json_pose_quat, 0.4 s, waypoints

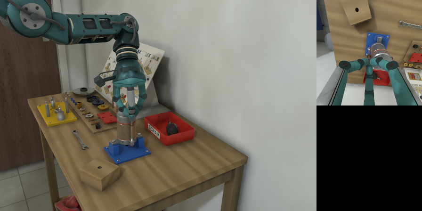R 565 -6 152, 6 0 -100, 44 90 3, 5, tips 0 -12 152, 9 5 151, -9 5 152. Base. Camera 187 -659 494, 54 75 -39, 81 -58 2
{"arm": {"position": [0.565, -0.006, 0.152], "rotation": [0.028, 0.225, 0.974, 0.007], "gripper": 0.005, "thumb": [0.000, -0.012, 0.152], "index": [0.009, 0.005, 0.151], "middle": [-0.009, 0.005, 0.152]}, "base": [0.000, 0.000, 0.000]}

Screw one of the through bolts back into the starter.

{"arm": {"position": [0.565, -0.005, 0.161], "rotation": [0.037, 0.337, 0.941, 0.012], "gripper": 0.006, "thumb": [0.000, -0.013, 0.152], "index": [0.011, 0.006, 0.151], "middle": [-0.010, 0.005, 0.152]}}
